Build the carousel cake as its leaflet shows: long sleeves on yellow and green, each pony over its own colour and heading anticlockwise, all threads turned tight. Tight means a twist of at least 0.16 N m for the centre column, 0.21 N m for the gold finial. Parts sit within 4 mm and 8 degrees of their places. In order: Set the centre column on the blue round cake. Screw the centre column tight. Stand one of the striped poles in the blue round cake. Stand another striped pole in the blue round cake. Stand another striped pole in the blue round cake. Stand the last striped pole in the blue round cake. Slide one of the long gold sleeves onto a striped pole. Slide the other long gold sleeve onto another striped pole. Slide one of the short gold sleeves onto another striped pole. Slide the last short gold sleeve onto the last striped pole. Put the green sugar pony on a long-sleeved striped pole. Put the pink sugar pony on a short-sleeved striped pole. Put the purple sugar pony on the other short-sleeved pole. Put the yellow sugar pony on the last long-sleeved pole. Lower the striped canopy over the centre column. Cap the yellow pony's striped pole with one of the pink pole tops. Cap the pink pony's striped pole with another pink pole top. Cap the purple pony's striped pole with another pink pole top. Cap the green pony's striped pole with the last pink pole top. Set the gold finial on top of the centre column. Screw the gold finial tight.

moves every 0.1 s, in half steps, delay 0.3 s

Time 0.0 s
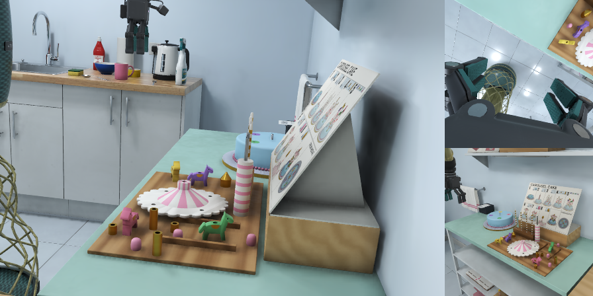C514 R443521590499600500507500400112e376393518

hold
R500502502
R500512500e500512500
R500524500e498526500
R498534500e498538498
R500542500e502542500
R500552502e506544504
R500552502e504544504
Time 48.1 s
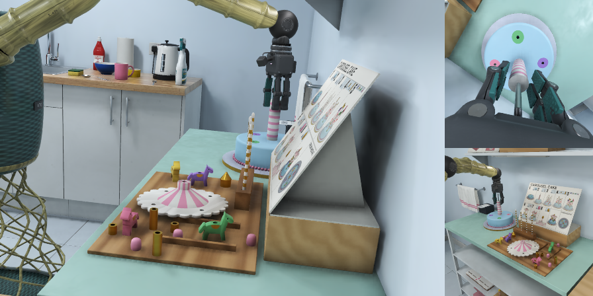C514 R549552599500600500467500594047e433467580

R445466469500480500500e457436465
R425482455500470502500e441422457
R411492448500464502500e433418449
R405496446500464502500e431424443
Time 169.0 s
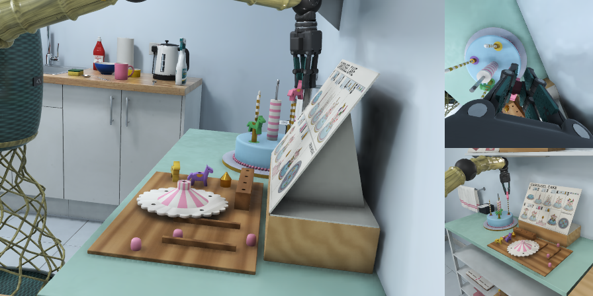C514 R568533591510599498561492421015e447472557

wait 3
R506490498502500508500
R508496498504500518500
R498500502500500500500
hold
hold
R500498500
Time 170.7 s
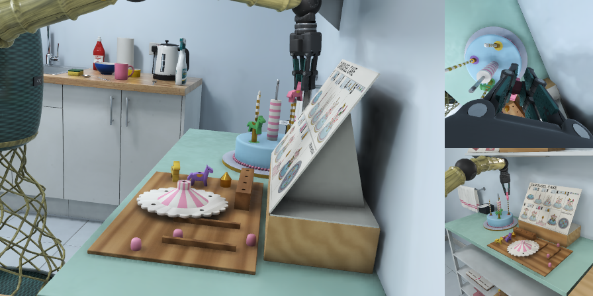C514 R568535590510600498561493421015e447471556

R506502500500500512500
R508504500502500514500
R506504502502500512500
R500500500500500508500
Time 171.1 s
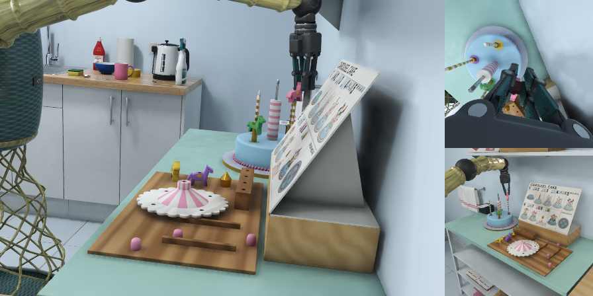C514 R568535590507600499562495421015e449476559

hold
hold
hold
hold
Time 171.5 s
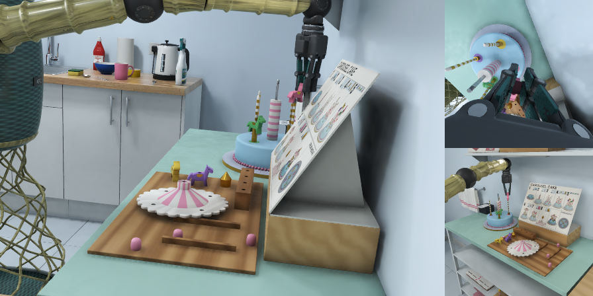C514 R569536590499600500562500421015e452485566

hold
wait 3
R498500500
R498502500
R500502500
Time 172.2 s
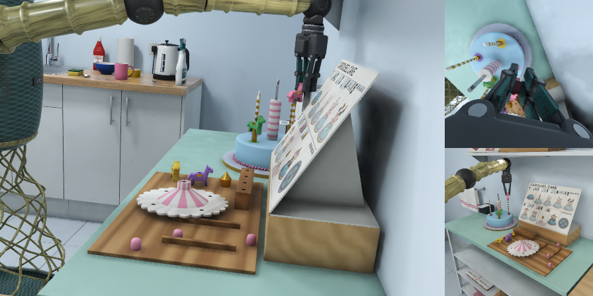C514 R569536590499600500562500421015e452485566

R500504500
R500510502
R500518500
R500532500
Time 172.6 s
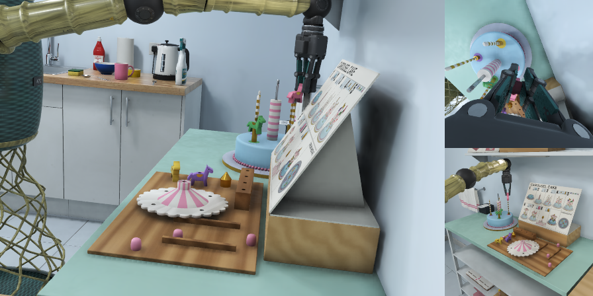C514 R569536590499600500562500421015e451485565

R498546500
R498560502
R498568500
R498572500
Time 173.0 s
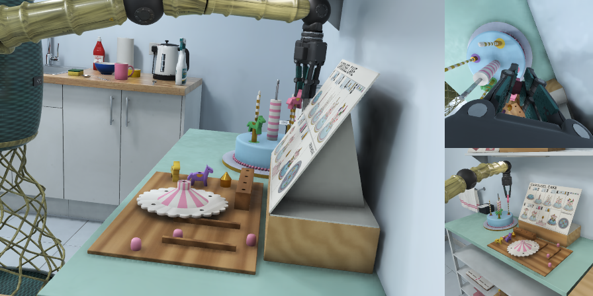C514 R569542590499600500562500421015e452485564

R498568500
R498558500
R500546500
R500534502
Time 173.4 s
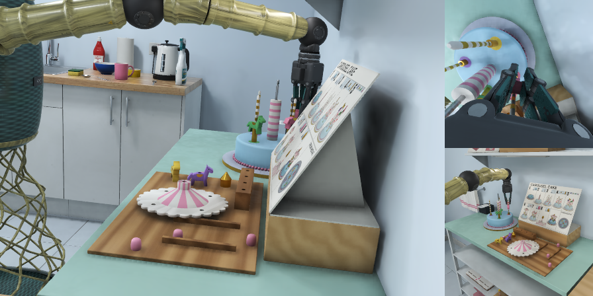C514 R568559590499600500562500421015e453489560

R498522502
R498510500
hold
hold
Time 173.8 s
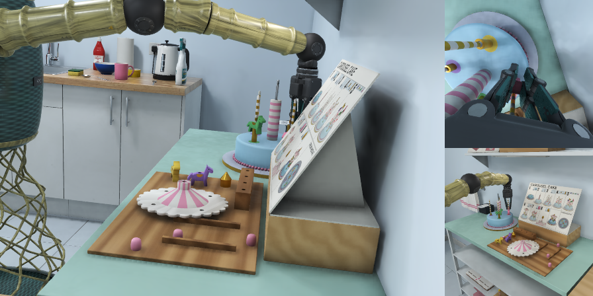C514 R568567590499600500562500421015e453492560

hold
R500498502500502500514
hold
R500500500
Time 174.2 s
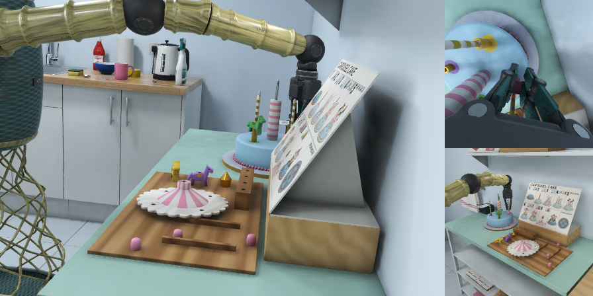C514 R568568590499600500562500421015e453492559

Re500504492
R500484500
R500456500
R500424502
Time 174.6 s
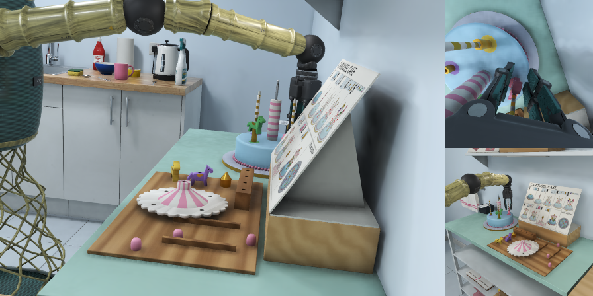C514 R568568590499600500561500421029e453492560

R498402502
R498400498500498500500
R500408494500496500500
R498434480502488500500
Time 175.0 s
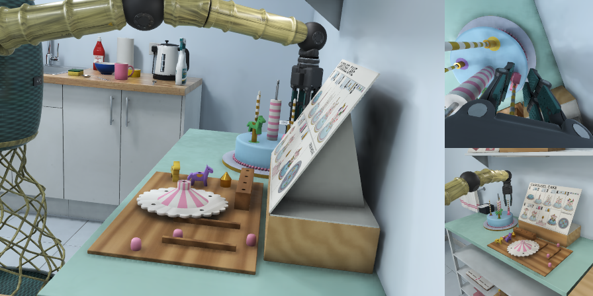C514 R568556590499600500561500421029e453489560

R495462458504478498500
R491486438504470496500
R491494430506464494500e486470414
R491498432506464496500
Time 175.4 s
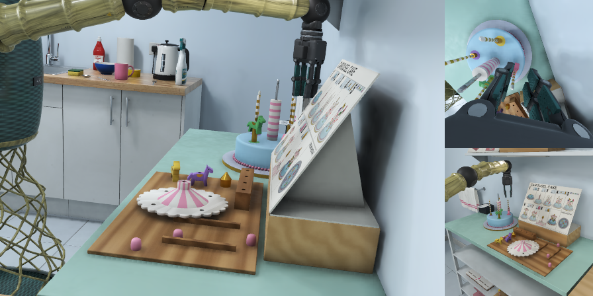C514 R568539587500600501566500425029e451482561

R491504434506464496500
R485510440506464496500
R473514449506464498500
R461516459506464498500
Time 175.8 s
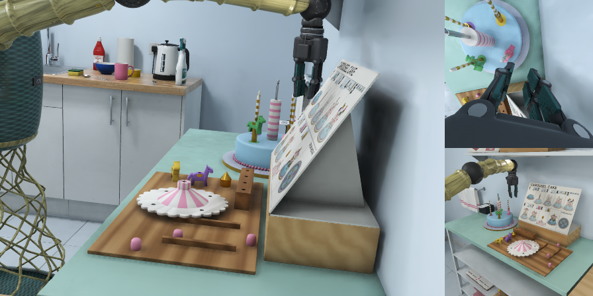C514 R566538571503600506586500448029e447475541

R447518471508464498500
R438518477508464500500
R434518481506464500500e462488419
R434520483506464500500
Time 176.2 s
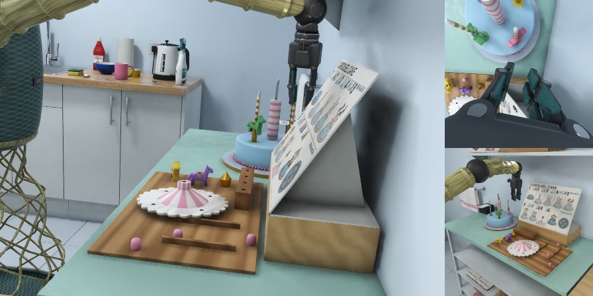C514 R559541562503599511595500470029e442472528

R434520481508464502500
R434518481508464502500
R434520481508464502500
R434522481508464502500
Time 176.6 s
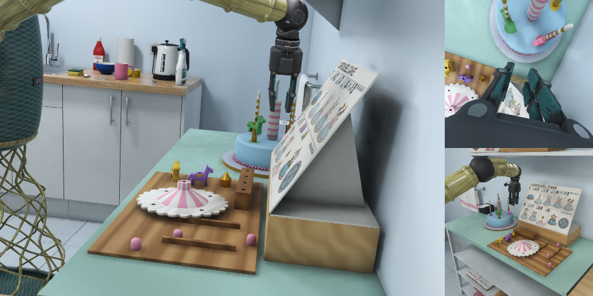C514 R545546558501599516600500498029e434468510

R434520481506464504500
R434520481506464504500e473518447
R434520483506464504500e471522447
R434520481506464504500
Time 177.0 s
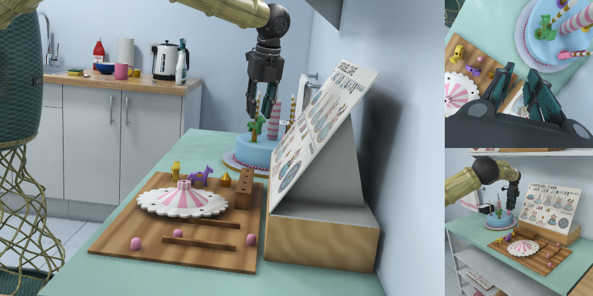C514 R530550553495598521597499525029e426468496

R434520481506464506500
R434520481506464506500
R434522481506464506500
R434520481504464506500
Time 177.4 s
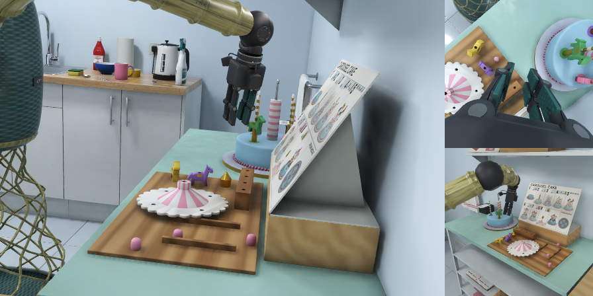C514 R514555549486596523584499553029e417472482

R434520481504464508500e477520466
R434520481504464508500e479524466
R434522479504464508500
R436520481502464508500
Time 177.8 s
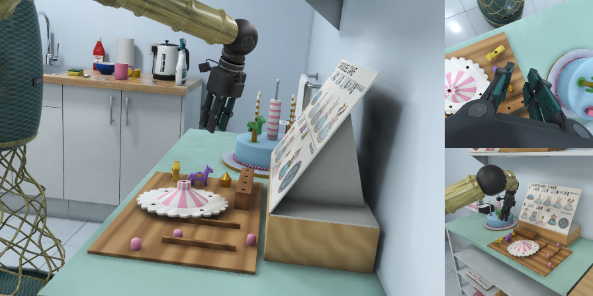C514 R501559545478595522569499572029e413474475

R440520481502464508500
R458520483502462508500
R482522480502464508500
R514522482502464508505
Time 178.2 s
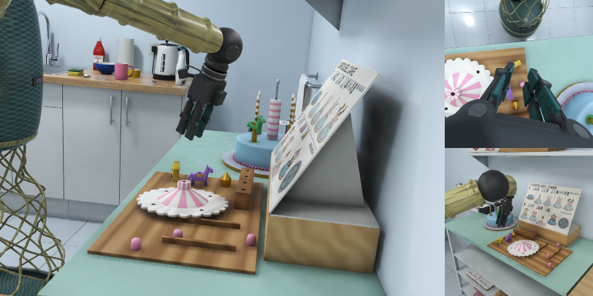C514 R486563541468593517547500588029e408478468

R542522483500464508500
R556520485500466506500e557522545
R556518487500468506500e551522543
R544514489498474504500e543516539
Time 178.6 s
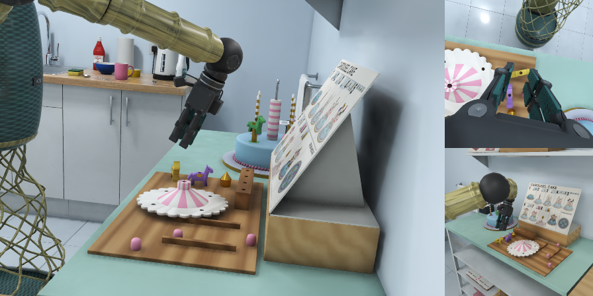C514 R485568536459591509520499598034e409481469

R532508493498482502500
R518504498498490502500
hold
hold
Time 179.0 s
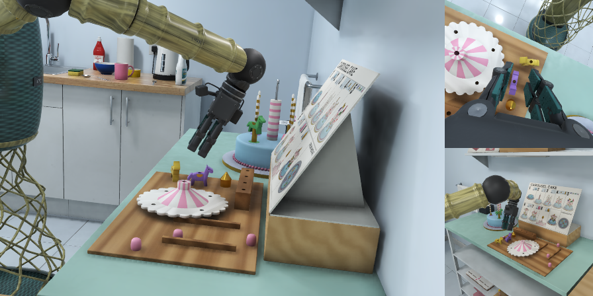C514 R496572533454589500499499600034e420485478

hold
R500518500500500498500
R502540500
R502552500
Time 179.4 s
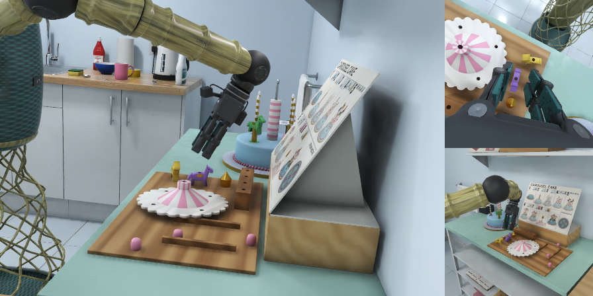C514 R497572533454589498496500600034e422486480

R502554500
R500550502
R500542502e508526500
R502530502
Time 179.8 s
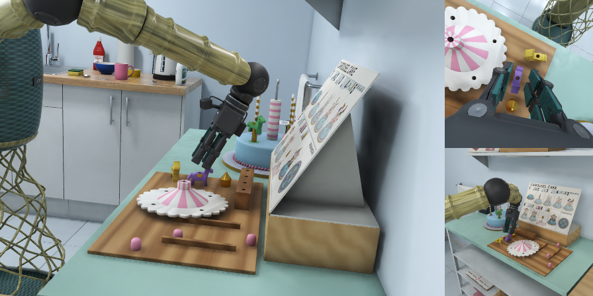C514 R498581533454589498496500600034e424488481

R500522500
hold
hold
R500498502500500500466
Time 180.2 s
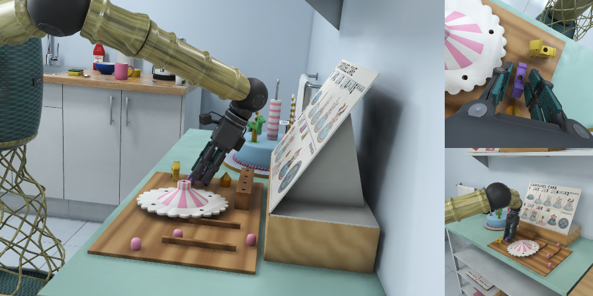C514 R498590533454589499496500600034e425493481

hold
hold
hold
R498496502
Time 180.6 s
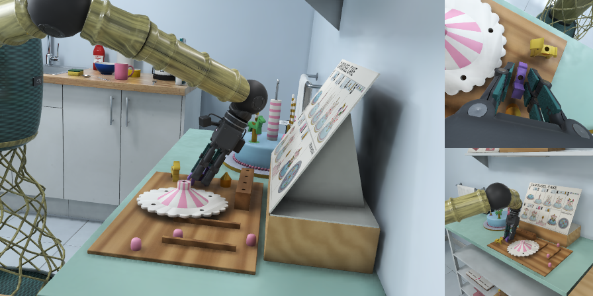C514 R498590533454589499496500600020e426494481

R498482500
R500464500
R500456502
R500460502
R500468502
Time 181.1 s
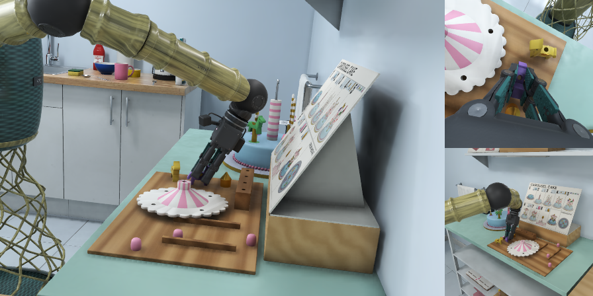C514 R498588533454589499496500600016e425492481

R500476500
R498488500
hold
hold
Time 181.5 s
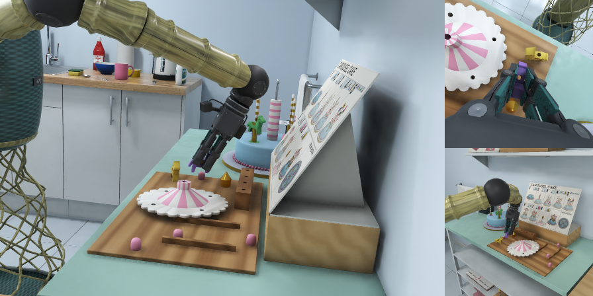C514 R498581533454589499496500600016e424489481

hold
R504492520500510500500e502504502
R507484540500522500500
R509480556500530500500
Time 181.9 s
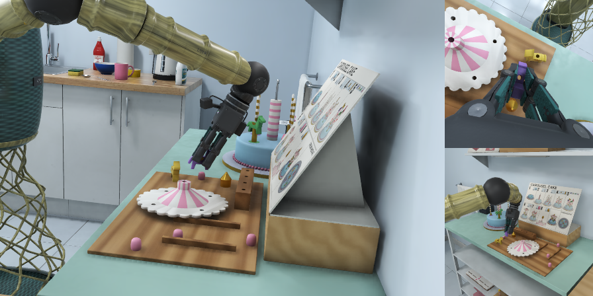C514 R498579533454589499496500600016e424488481

R511476566500536498500
R513474570500538498500
R513474570502538500500e508490516
R513474570502538500500e508494514
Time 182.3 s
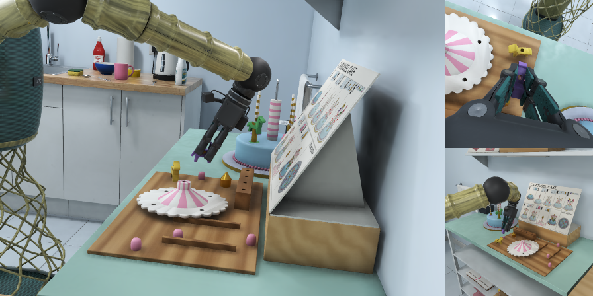C514 R500575544455589508517500599016e426487484

R513474568500538500500e506490514
R513474568500538500500
R513474570502538500500
R511474570502538500500
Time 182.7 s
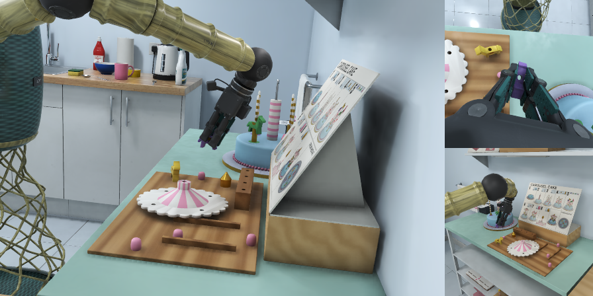C514 R503570559459589520544500590016e428484488

R513474568502538498500
R513474568500538498500
R513474570500538500500e502482516
R513474570502538500500
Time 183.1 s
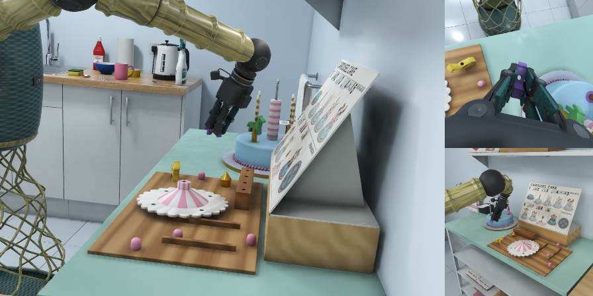C514 R505565572465589530565500576016e429481491

R513474568502538498500
R513474568500538498500
R513474568500540500500
R513474568500538500500
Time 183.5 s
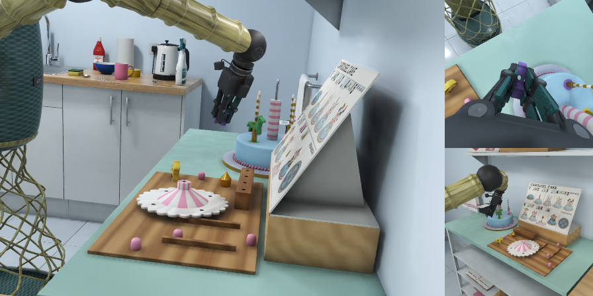C514 R509559589477589539586500551016e430475497

R513474568500538498500
R513474568502538498500
R511474568502538500500e501462538
R513474568500538500500e501460546
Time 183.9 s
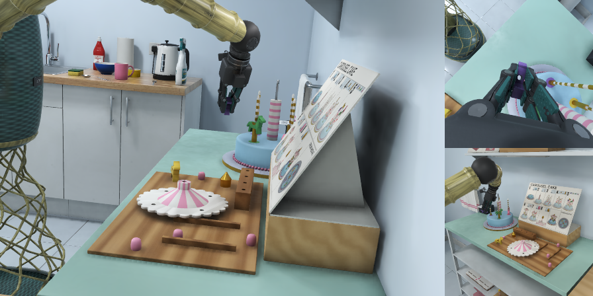C514 R512554602487589543596501527016e430469502

R515474568500538498500
R513474568500538498500
R513474566500538500500
R515474556500538500500
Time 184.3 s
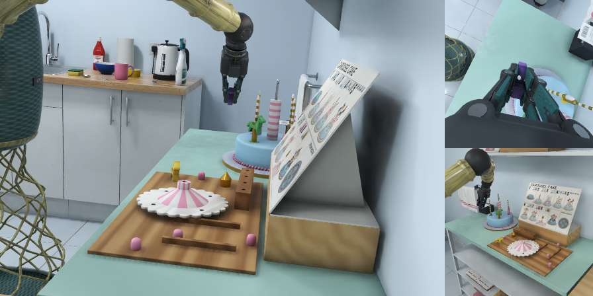C514 R515548619502589545600501495016e431457515

R519474544500538498500
R524474516500538498500
R532474487500538500500
R539474463500536500500
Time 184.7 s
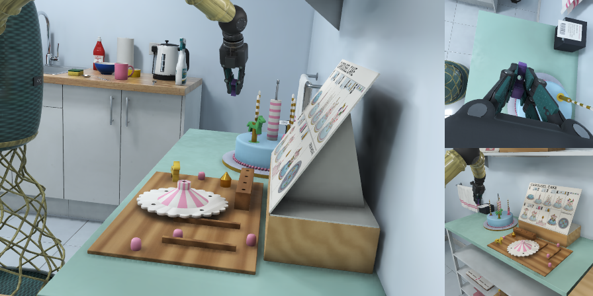C514 R519543631515589543594501466016e428446530

R541474449500536500500
R543474445500538500500
R541474447498538498500
R535478455498532498500
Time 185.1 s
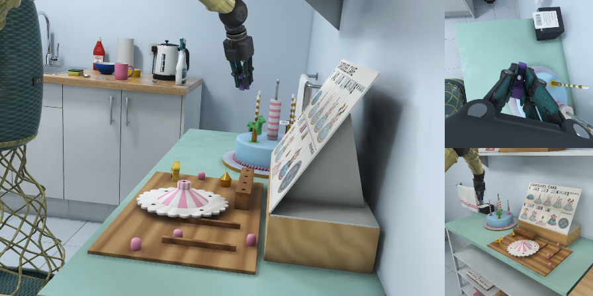C514 R526538626524589538583501444016e425439535

R529484465498526500500
R518502478498516500500
R508516490
R502514498500502500500
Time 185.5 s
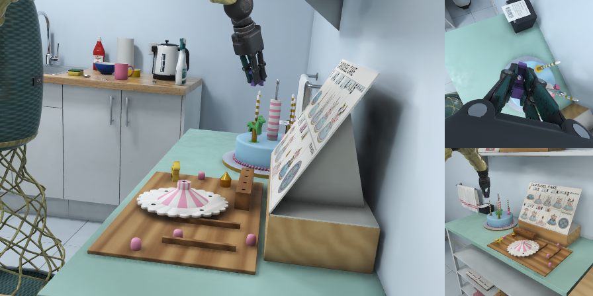C514 R535533615534589530564501423016e420433541

hold
hold
hold
R498514502
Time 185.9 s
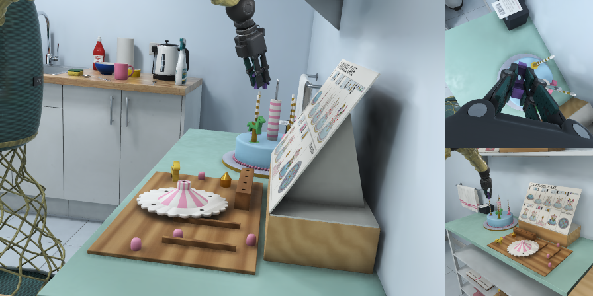C514 R536535613535589528562501421016e421433542

R496526502500500498500e506508498
R496524502
R498516500
R500514500
R500520500
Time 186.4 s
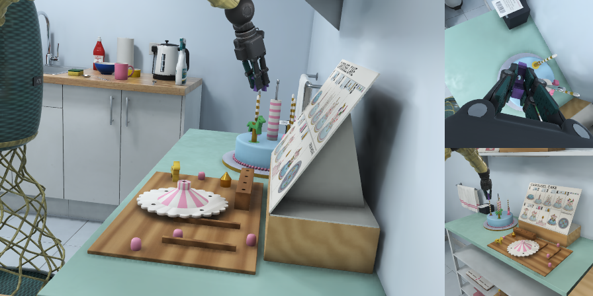C514 R536538613535589528562500421016e422434542

R500534500
R500546500
R500558500
R500568502
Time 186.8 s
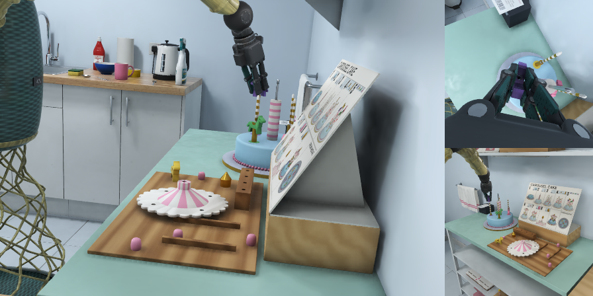C514 R535542613536589528562500422016e423435542

R500574502
R500570500
R500560500
R500546500
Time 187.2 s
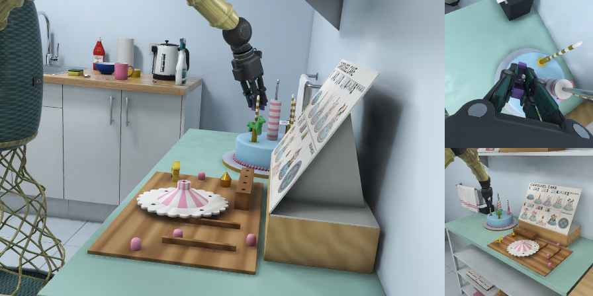C514 R536556613535589528562500422016e428441545

R500534500
R500522500
R498510500
hold
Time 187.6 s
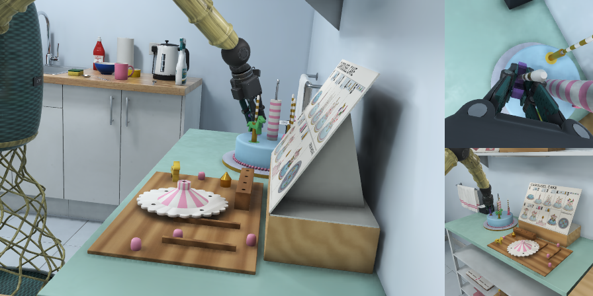C514 R536568613535589528562500421016e432445546

hold
hold
R500500502500500500513
hold
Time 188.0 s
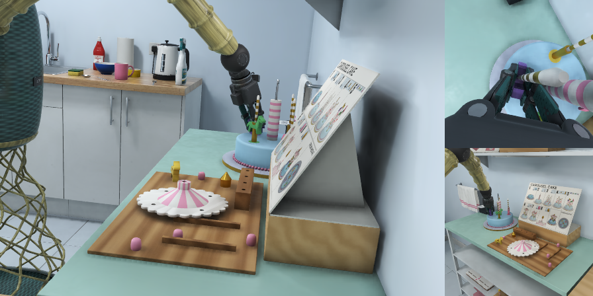C514 R535571613536589528562500421016e433447547

hold
hold
R500494500
R500472500
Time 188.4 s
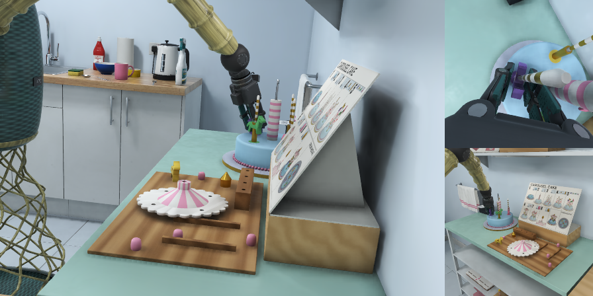C514 R536571614536589528562500421029e433447547

R500442500
R498414500
R498398500e468460481
R500394500e468462481
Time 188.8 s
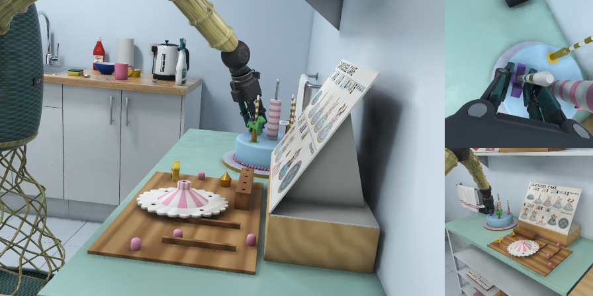C514 R536565613536589528562500421029e430444546

R498402496e468466481
R488428486500492500500
R475458470500484500500
R459492445500476500500
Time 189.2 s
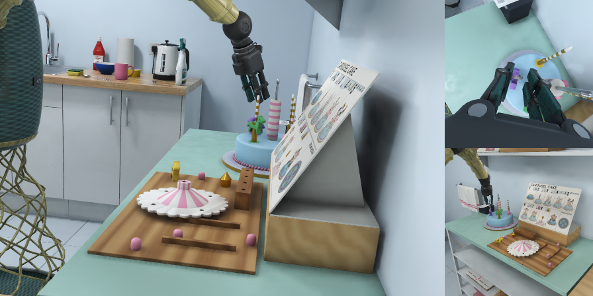C514 R536545613536589528562500421029e425437543

R447514427502468500500
R438528421502464500500
R438534421502464500500
R439540423502464500500
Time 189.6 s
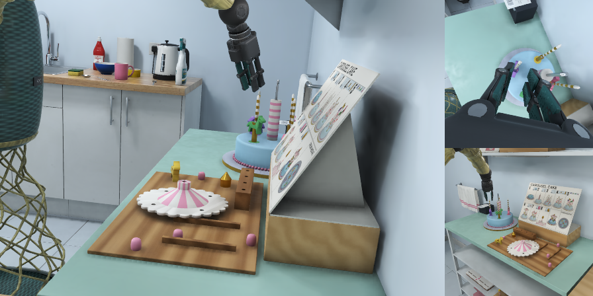C514 R529538604532589532572499431029e419434531

R439544425502464500500
R441546423502466502500
R441546423500466502500
R441546425500464500500e468570403
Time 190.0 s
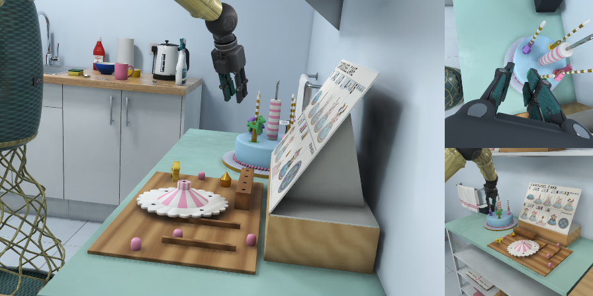C514 R515546588523588541588499453029e413442504

R439546425502464500500e464572407
R438548421502464502500e462568417
R441544423502464502500
R441546425502466502500
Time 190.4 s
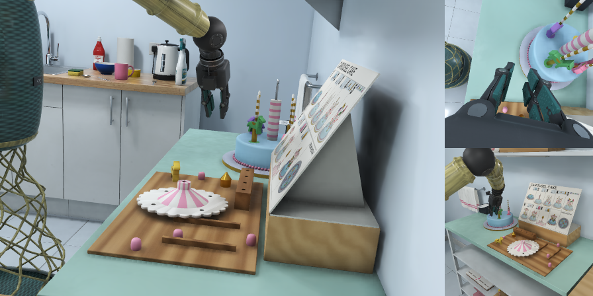C514 R502555571512588547597499477029e406455481

R441544427500466502500
R445542433500468502500
R453536441500472502500
R465526457500480502500
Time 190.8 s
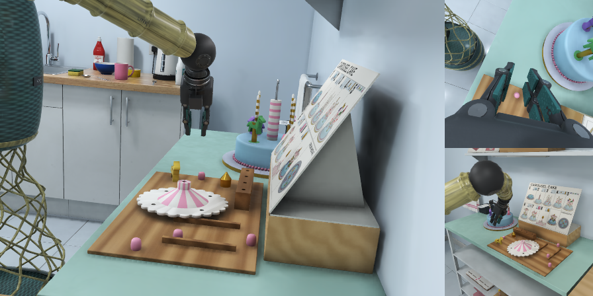C514 R489565554499587550600499503029e397469465

R478516474500488500500
R490510488500494500500
hold
R500500502
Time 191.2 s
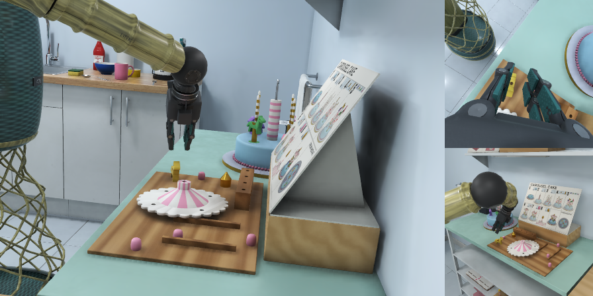C514 R480571542490586550598499520029e390477456

hold
hold
hold
R500524500
